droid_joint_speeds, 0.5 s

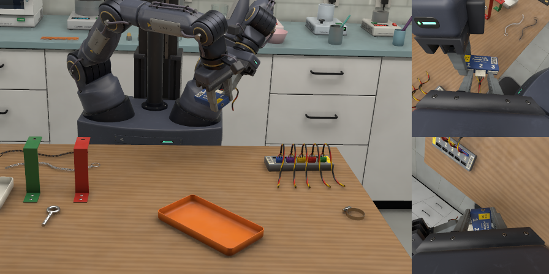R joints -42 62 13 42 -4 95 7, 410 219 175, -30 18 -94, 66 -67 -34, 46. L joints -13 -19 -19 125 8 46 -60, 355 218 186, 46 -45 -77, -70 -72 0, 33. Torso joints 427. Camera 1960 191 714, -92 -1 -38, -2 100 4

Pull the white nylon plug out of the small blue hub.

[0.00, 0.00, 0.00, 0.00, 0.00, 0.00, 0.00, 0.67, 0.00, 0.00, 0.00, 0.00, 0.00, 0.00, 0.01, 1.00, 0.000]
